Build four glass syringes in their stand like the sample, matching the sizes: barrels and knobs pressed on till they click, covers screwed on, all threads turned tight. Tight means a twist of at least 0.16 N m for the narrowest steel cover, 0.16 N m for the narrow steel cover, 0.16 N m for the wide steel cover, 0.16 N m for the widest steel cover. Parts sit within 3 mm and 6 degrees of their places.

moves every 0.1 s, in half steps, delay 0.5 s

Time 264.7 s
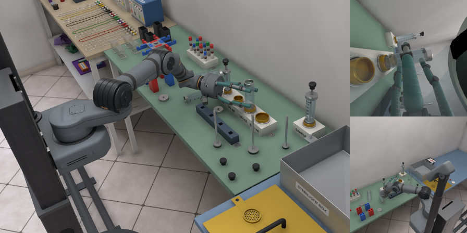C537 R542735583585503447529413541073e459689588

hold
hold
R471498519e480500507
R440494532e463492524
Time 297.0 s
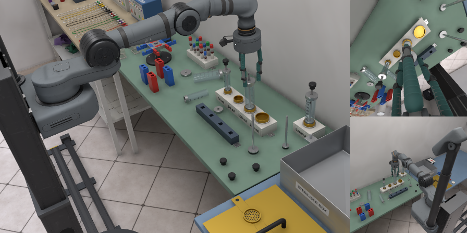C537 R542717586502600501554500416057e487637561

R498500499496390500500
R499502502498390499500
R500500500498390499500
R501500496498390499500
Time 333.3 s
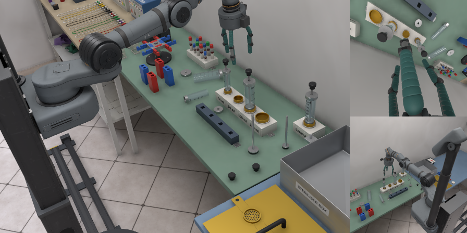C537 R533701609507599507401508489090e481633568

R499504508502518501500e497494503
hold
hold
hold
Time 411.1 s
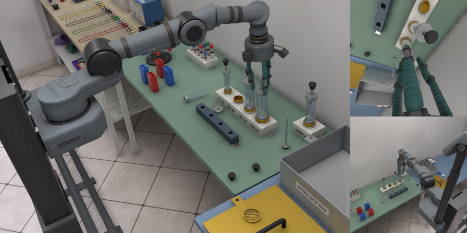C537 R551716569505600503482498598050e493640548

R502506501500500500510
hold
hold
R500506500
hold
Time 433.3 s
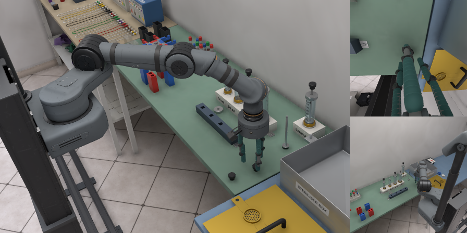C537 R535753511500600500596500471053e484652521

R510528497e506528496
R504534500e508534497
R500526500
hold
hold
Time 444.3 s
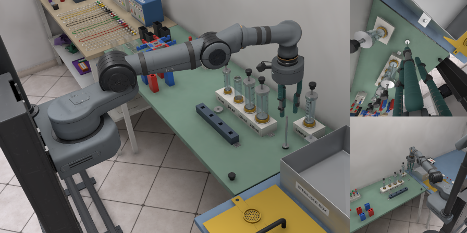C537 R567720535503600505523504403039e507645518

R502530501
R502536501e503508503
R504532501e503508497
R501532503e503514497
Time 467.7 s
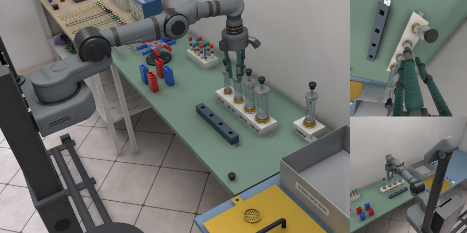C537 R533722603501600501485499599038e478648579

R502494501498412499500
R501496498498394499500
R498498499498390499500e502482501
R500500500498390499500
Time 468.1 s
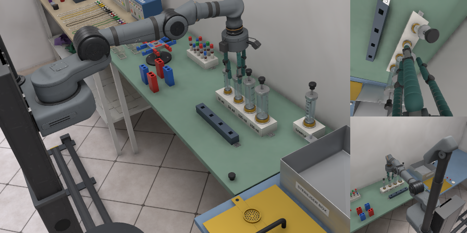C537 R533723603502600502485499599049e477649580

R502502501498390499500
R502500501500390500500
R500498500500390500500
R500500500498390499500
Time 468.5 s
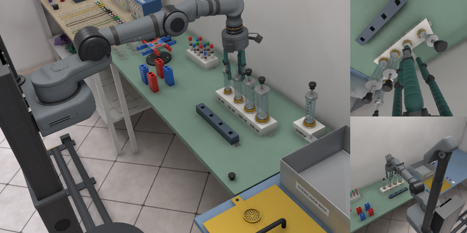C537 R533723603502600501436501577049e477645580

R499500502498390499500
R500500500498392499500
R501500498498392499500
R500500500500390500500
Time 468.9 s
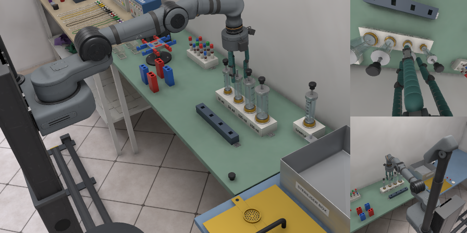C537 R533722603502600501400502505049e478641579

R500500500500390500500
R500500500498390499500
R500500500498390499500
R500500500498390499500
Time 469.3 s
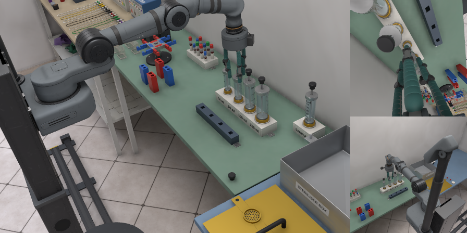C537 R533722603502600501429502430049e479639577

R501500498498390499500
R500500500497388501500
R500500500497390501500
R499502502498390499500
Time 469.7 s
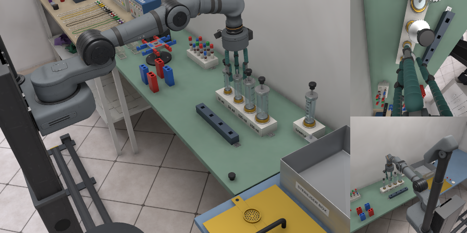C537 R533722603502600501504501400049e479639576

R498500499498390499500
R499500497498390499500
R500500500498390499500
R499500502498388499500
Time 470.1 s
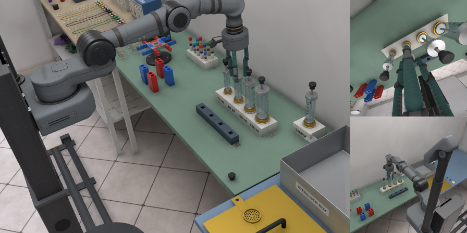C537 R533722603502600501576499435049e480641576

R499500502498390499500
R501500498498390499500
R501500498498398499500
R500500500498436499500
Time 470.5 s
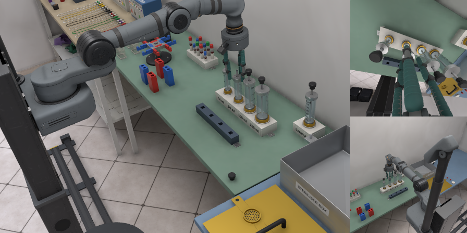C537 R533722603502600501599498512049e480641575

R499500502500476500500
hold
hold
R500500500500502500483
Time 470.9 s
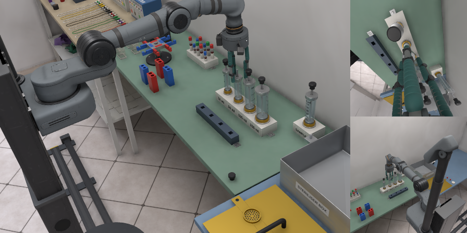C537 R533722603502600501558498581049e480641575

hold
hold
hold
hold
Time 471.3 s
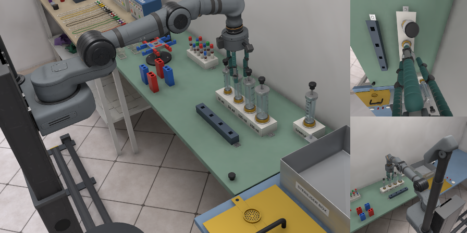C537 R533722603502600501532498595049e480641575

hold
hold
R501500498500500500490
R500500500500508500500
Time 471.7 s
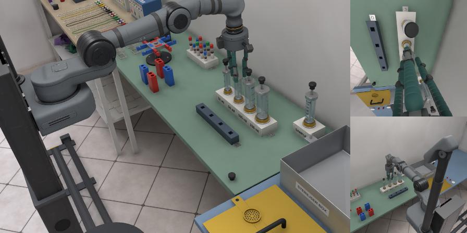C537 R533722603502600501533498594040e480641575

R500502500500548500500
R499506502500592500500
R499506502502612501500
R500506500502616501500e503514499
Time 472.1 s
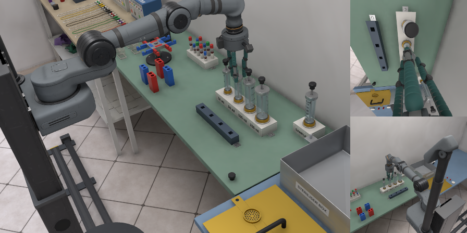C537 R533722603502600501533498594039e480641575

R502506501504618501500
R502506501504618501500
R502506501504616501500
R501506503504616501500
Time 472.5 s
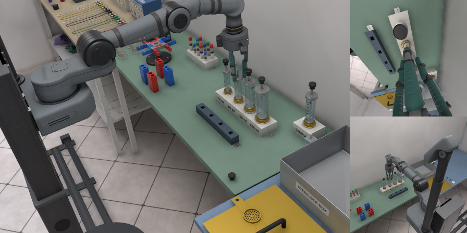C537 R533722604503600501563498578039e480641576

R503506503503618499500
R503504503503616499500
R504504501503616499500e501494496
R504504501503618499500
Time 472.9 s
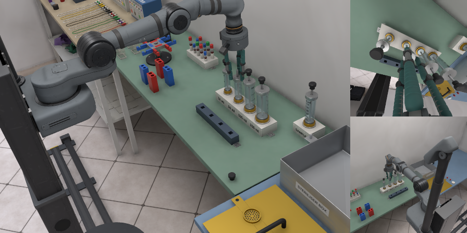C537 R533722603502600500600498490038e479643576

R504504500504618500500
R504504500503616499500
R506504502501618498500
R506504502500618500500
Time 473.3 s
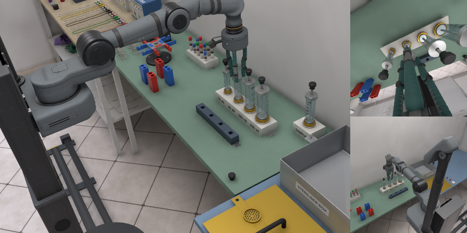C537 R533723603502600500565499424038e479642577

R504504501503618499500
R504504500503618499500
R502504501500618500500
R504504501500616500500e497510503
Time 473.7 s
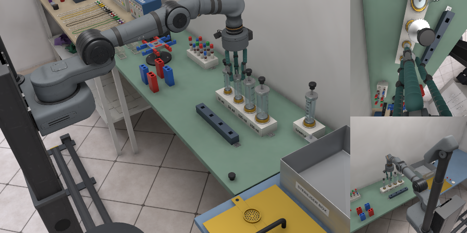C537 R532723603501600501484502401038e479641577

R502504501502616501500
R503502499503616499500
R502502501500618500500
R504502501500616500500
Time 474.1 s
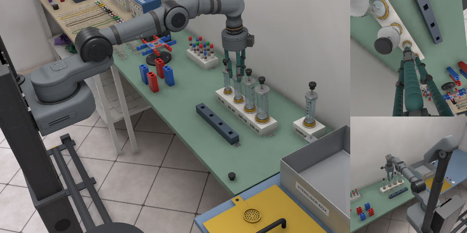C537 R533723603502600502413502451038e478641578

R504502500502618501500
R503502499503610499500
R502502501501568498500e495506507
R502502501498524499500
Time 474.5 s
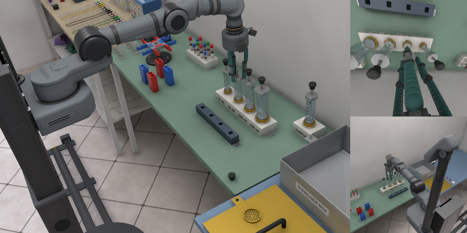C537 R533723603502600502406501535038e478643579

hold
hold
R503502499501500498511
hold
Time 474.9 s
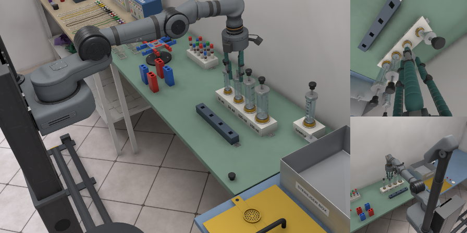C537 R533723603502600502471499596038e477648580

hold
hold
R500500500500492500500
R500498500498452499500
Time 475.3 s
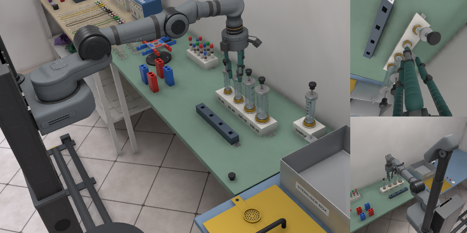C537 R533723604501600502475499597038e477647580

R498498499498408499500
R498498499497388501500
R500500500497382501500
R503500499500382500500
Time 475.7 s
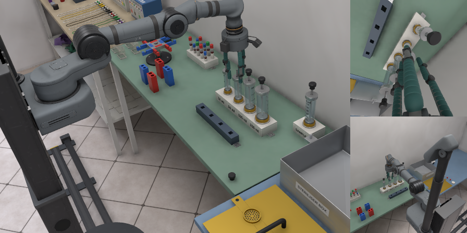C537 R533723603502600501474499597050e477647580

R500500500500384500500
R499498502498382499500
R499500502498382499500
R501502498500384500500
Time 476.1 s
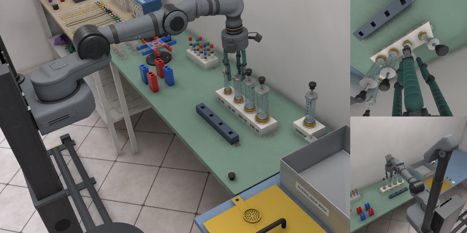C537 R533723604502600501427501568050e477644580

R501500498500384500500
R502498501500382500500
R499500502498384499500
R500502500498384499500
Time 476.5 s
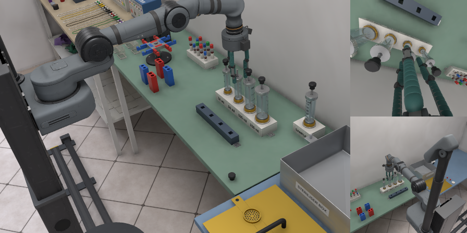C537 R533723604502600501401502486050e479641578

R500500500498384499500
R501500498498382499500
R498500499497382501500
R500500500497384501500
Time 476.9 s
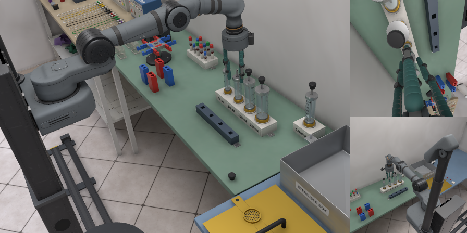C537 R533723603502600501448502415050e479641576

R499500502500384500500
R499500502500384500500
R499498497498382499500
R499500497498382499500
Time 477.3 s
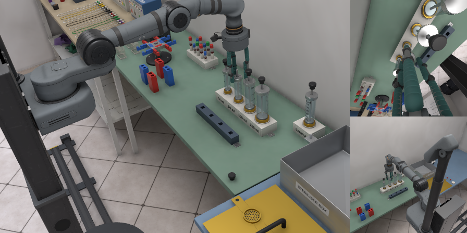C537 R533723603502600501542500409050e480641576

R500500500498382499500
R500502500498384499500
R500500500498382499500
R500500500498382499500
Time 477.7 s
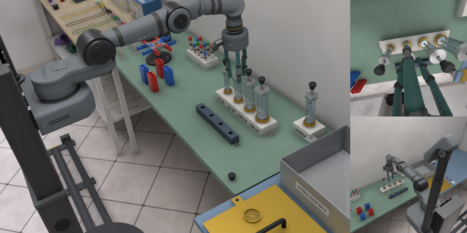C537 R533723604502600501593499464050e480641576

R500500500498390499500
R499500502498432499500
hold
hold
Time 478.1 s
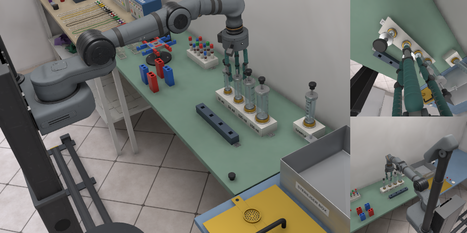C537 R533723603502600501587498549050e480641575

hold
R501500498500500500482
hold
R500500500
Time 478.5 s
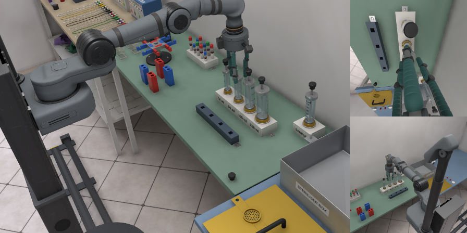C537 R533723603502600501532498595050e480641575

hold
hold
hold
hold
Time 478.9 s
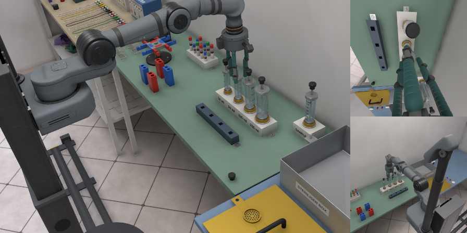C537 R533723603502600501531498595050e480641575

hold
hold
hold
R500502500500526500490
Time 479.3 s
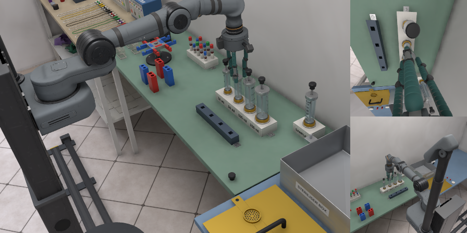C537 R533723604502600501531498595040e480641576

R502504501502574501500
R502504501502606501500e498508499
R501504503503616499500
R501504503503618499500
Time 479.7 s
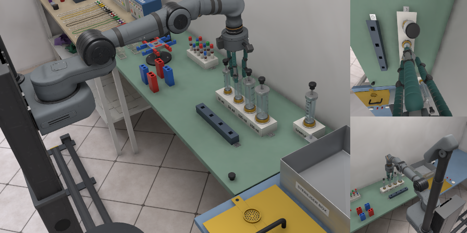C537 R533723604502600501531498595039e480641576

R502504501504618501500e501510496
R504504501504618501500
R503504503504616500500
R503504503504618500500
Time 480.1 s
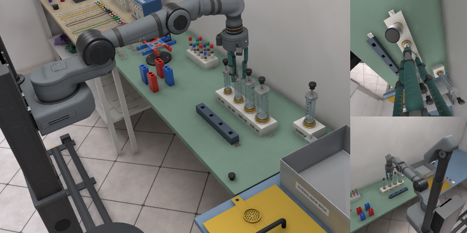C537 R533723604502600501577498563039e480642576

R504504501504618500500e502502494
R504504501504618500500
R504504501504616500500
R506504502504618500500
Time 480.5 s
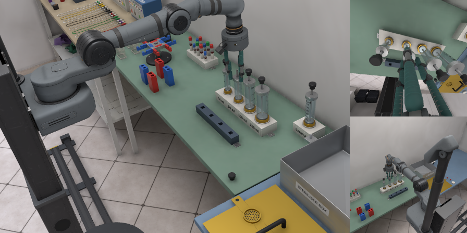C537 R533723603502600500598498481039e480643576

R505504504503618499500
R505504504503618499500
R506504502503618499500e503508499
R506504502503618499500
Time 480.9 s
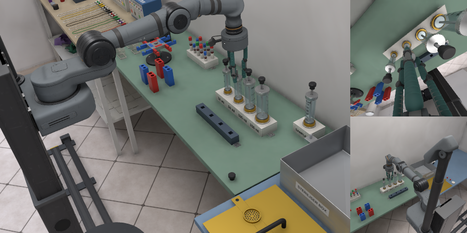C537 R532723603502600501548500412039e480641576

R506504500503618499500
R506504502503618499500
R506504502503616499500
R506502502501618498500e498496499
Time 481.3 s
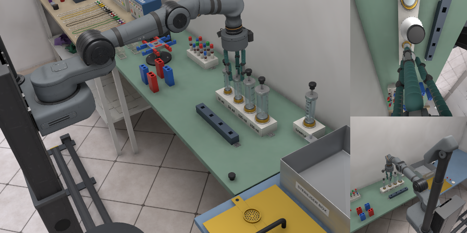C537 R532723604502600501463501407038e479641576

R506502500501618498500
R506502500503618499500
R504502500503618499500
R504502501501618498500
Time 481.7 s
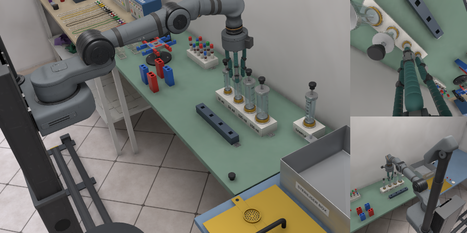C537 R532723604501600501405502470038e479642576

R504502501500618500500
R504502501500592500500
R504502500501544498500
hold
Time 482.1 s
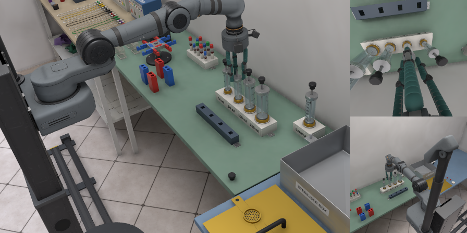C537 R533723604501600502416500554039e479641576

hold
hold
R504502501498500499510
hold
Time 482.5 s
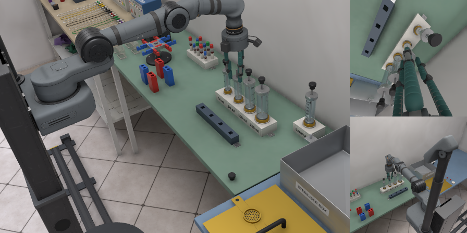C537 R533723604502600501473499596039e479642578

hold
hold
R500496500500474500500
R500490500498428499500
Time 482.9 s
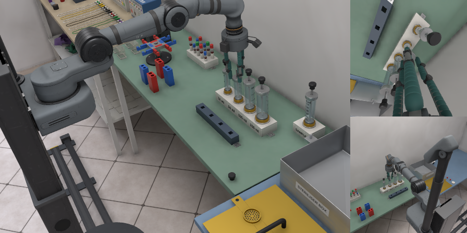C537 R533723604502600502475499597039e478640578

R501490498498394499500
R498494499498384499500
R500498500498384499500
R499500502498382499500
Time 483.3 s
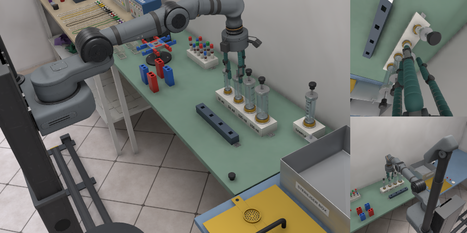C537 R533723604502600501473500596049e479642578

R500502500498382499500
R501500498498382499500
R500500500498384499500
R500500500498384499500
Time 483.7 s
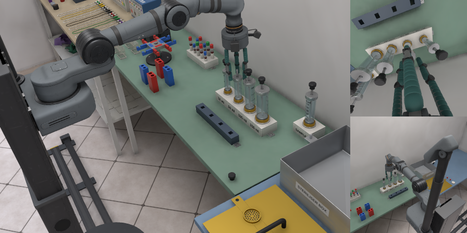C537 R533722604502600501414502551049e479639577

R499500502497384501500
R500500500497384501500
R500502500498384499500
R501500498498384499500
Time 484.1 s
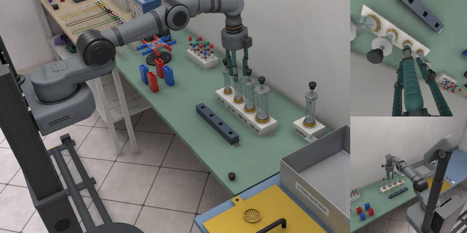C537 R533722604503600501406503465049e479639576

R501498498498384499500
R500500500498384499500
R499500502498410499500
R498500499499456502500
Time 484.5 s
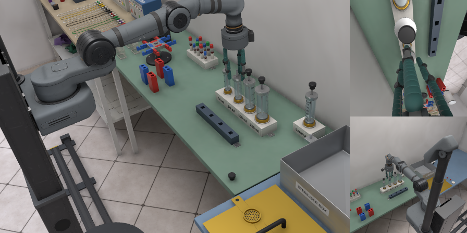C537 R533722604502600501466502406049e479641576

R498500499
R500502500500500500500
hold
hold
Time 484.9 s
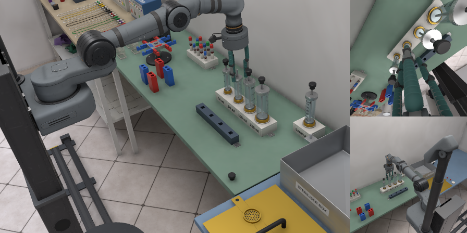C537 R533722604503600501548500412049e480640575

hold
R499500502500500500460
R499500502500500500460
R500498500500500500460
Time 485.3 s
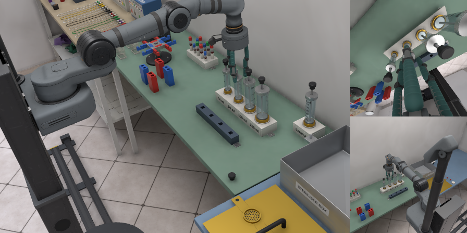C537 R533722604502600501558500418049e480640575

R501498498500500500460
R500500500500500500490
R500500500500500500490
R500500500500500500490
hold
